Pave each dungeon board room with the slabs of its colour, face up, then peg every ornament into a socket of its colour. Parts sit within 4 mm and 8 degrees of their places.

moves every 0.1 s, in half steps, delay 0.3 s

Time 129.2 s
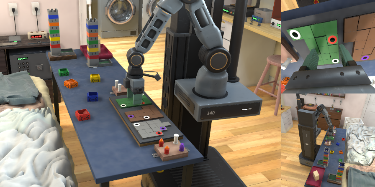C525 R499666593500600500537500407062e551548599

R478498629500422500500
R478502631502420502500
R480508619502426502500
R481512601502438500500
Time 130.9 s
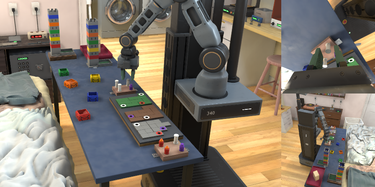C525 R491665640500600500598500482035e544553618

R500512500
R500504500
hold
hold
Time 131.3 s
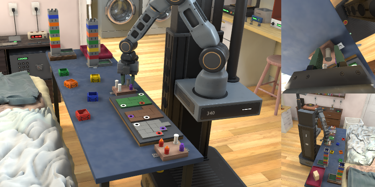C525 R491670640500600500598500482029e541556619

hold
hold
hold
R500488500
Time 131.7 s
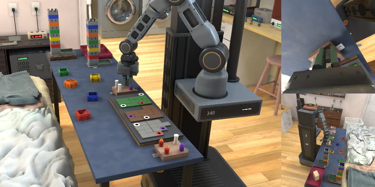C525 R491671640500600500598500482015e541556619

R502472498
R506454492
R509444484
R519456467
R530476449
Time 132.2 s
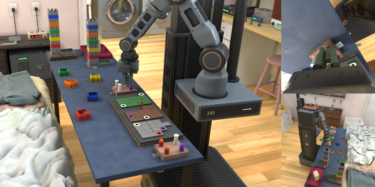C525 R492665639500600500598500482015e545553618

R544498429
R549514416
R547524420
R540528433
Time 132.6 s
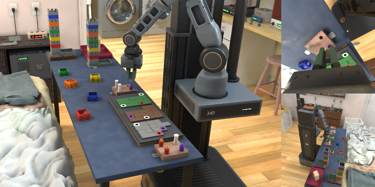C525 R498659629500600500598500482015e553548612

R528524453
R517516471
R508506488
R502502496
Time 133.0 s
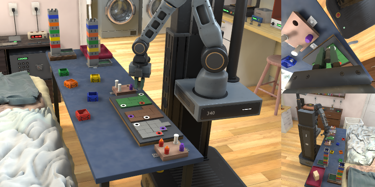C525 R506665615500600500598500483015e555546607

hold
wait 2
R500504502
R500506502
R500508500
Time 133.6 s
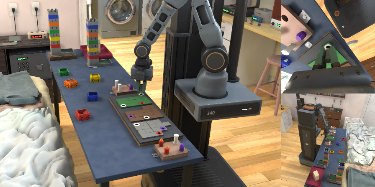C525 R507666613500600500598500482015e555546606

R500510500
R500512500
R500514500
R500516500
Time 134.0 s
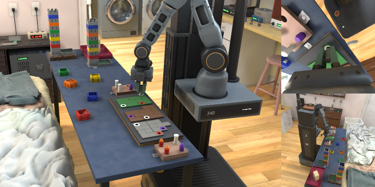C525 R507667613500600500598500482015e553547606

R500520500
R500524500
R500528500
R500530500
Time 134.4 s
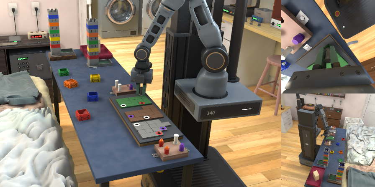C525 R507669613500600500598500483015e551548607

R500528498
R500518498500502498500
R500508498
R500506500
hold
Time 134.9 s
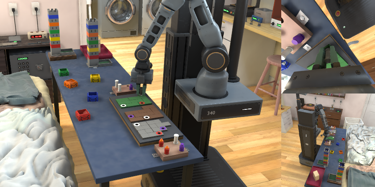C525 R507670613499600500598501482015e552548607

hold
R500502500
R500500500500500500515
R500498500
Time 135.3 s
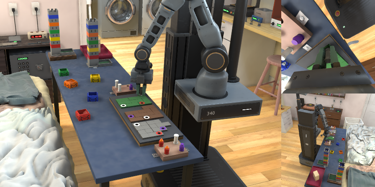C525 R507670613499600500598501482015e552548607

hold
hold
hold
hold
hold
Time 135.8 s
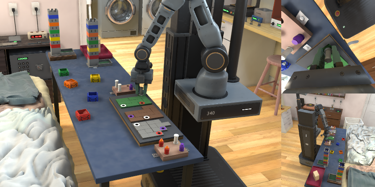C525 R507669613499600500598501482030e552548607

hold
R500486500
R500468500
R500454500
R500454500
R496470504
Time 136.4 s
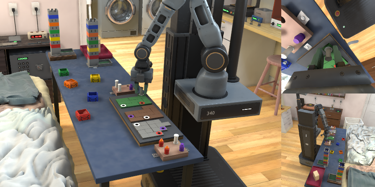C525 R507666613499600500598501482030e555546606

R488488514500500500505
R473500533
R462504549
R456512557
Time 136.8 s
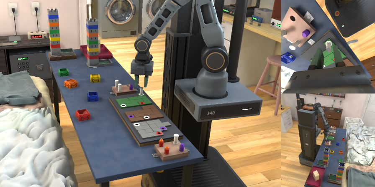C525 R506659615499600500598501482030e560544606

R458518557
R469522541
R483524523
R492526508
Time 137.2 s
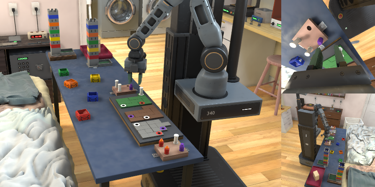C525 R498661626499600500598501482035e552548611

R498526502
R500524500
R500522500
R500518500
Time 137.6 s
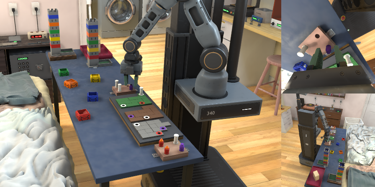C525 R495667629499600500598501482035e546551613

R500512500
hold
hold
hold
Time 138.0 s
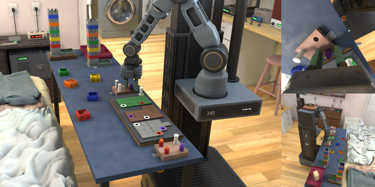C525 R495671629499600500598501482035e544553614

hold
hold
R500500498500500500465
R500498498
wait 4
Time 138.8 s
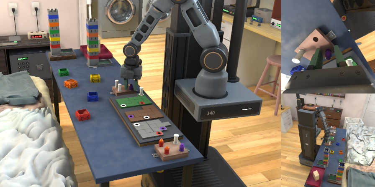C525 R495671629499600500598501482035e544553614

hold
hold
hold
hold
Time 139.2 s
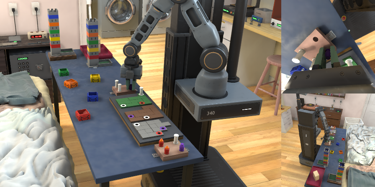C525 R495671629499600500598501482015e544553614

R500488500
R500474498
R502464494
R502464488
R501476470
R500492450
